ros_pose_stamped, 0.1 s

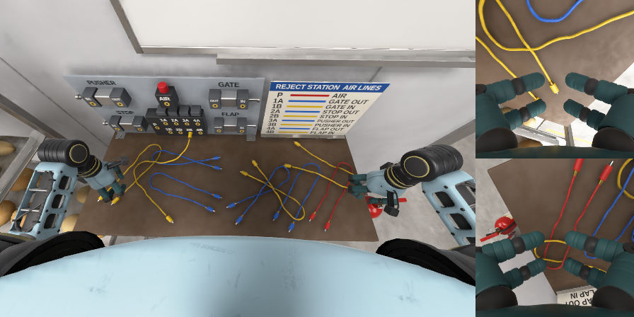R 288 -386 131, 0 0 -100, 29 96 0, 20, tips 19 -18 109, 19 18 109, -19 18 109, -19 -18 109. L 313 415 89, -2 -1 -100, -87 -49 2, 20, tips 19 18 109, 19 -18 109, -19 -18 109, -19 19 109. Base. Head 1 62. Camera 116 2 675, 47 1 -88, 2 -100 0
right_pose: {position: {x: 0.2878, y: -0.3856, z: 0.1312}, orientation: {x: -0.147, y: -0.989, z: -0.001, w: 0.000}}
right_gripper: {position: 0.0196}
right_thumb: {thumb_x: 0.0186, thumb_y: -0.0179, thumb_z: 0.1091}
right_index: {index_x: 0.0186, index_y: 0.0179, index_z: 0.1089}
right_middle: {middle_x: -0.0186, middle_y: 0.0179, middle_z: 0.1089}
right_ring: {ring_x: -0.0186, ring_y: -0.0178, ring_z: 0.1090}
left_pose: {position: {x: 0.3126, y: 0.4147, z: 0.0894}, orientation: {x: 0.862, y: -0.506, z: -0.007, w: 0.008}}
left_gripper: {position: 0.0201}
left_thumb: {thumb_x: 0.0186, thumb_y: 0.0182, thumb_z: 0.1094}
left_index: {index_x: 0.0186, index_y: -0.0181, index_z: 0.1089}
left_middle: {middle_x: -0.0186, middle_y: -0.0180, middle_z: 0.1090}
left_ring: {ring_x: -0.0186, ring_y: 0.0186, ring_z: 0.1091}
base: {forward: 0.0000, left: 0.0000, turn_left: 0.000}
head: {pan: 0.022, tilt: 1.079}

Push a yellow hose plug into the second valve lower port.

right_pose: {position: {x: 0.2878, y: -0.3857, z: 0.1312}, orientation: {x: -0.147, y: -0.989, z: -0.001, w: 0.000}}
right_gripper: {position: 0.0204}
right_thumb: {thumb_x: 0.0186, thumb_y: -0.0184, thumb_z: 0.1086}
right_index: {index_x: 0.0186, index_y: 0.0182, index_z: 0.1091}
right_middle: {middle_x: -0.0186, middle_y: 0.0182, middle_z: 0.1091}
right_ring: {ring_x: -0.0186, ring_y: -0.0183, ring_z: 0.1091}
left_pose: {position: {x: 0.2878, y: 0.4582, z: 0.0610}, orientation: {x: 0.940, y: -0.341, z: -0.003, w: 0.002}}
left_gripper: {position: 0.0198}
left_thumb: {thumb_x: 0.0186, thumb_y: 0.0187, thumb_z: 0.1095}
left_index: {index_x: 0.0186, index_y: -0.0179, index_z: 0.1088}
left_middle: {middle_x: -0.0186, middle_y: -0.0185, middle_z: 0.1088}
left_ring: {ring_x: -0.0186, ring_y: 0.0184, ring_z: 0.1090}
